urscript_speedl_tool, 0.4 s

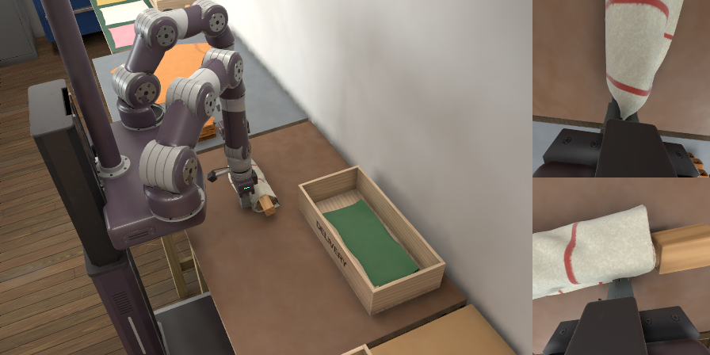R -136 1109 1136, 0 100 1, 34 1 -94, 2. L -169 1078 1371, 1 100 0, -94 1 -35, 9. Base. Camera 1923, -4 66 75, 100 6 0

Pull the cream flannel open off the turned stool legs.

speedl(in_tool([0.002, -0.001, -0.035, 0.00, 0.00, 0.00]), a=5) # right
rq_move(254) # right
speedl(in_tool([0.000, 0.000, 0.000, 0.00, 0.00, 0.00]), a=5) # left
rq_move(237) # left
set_base([0.000, 0.000, 0.000])
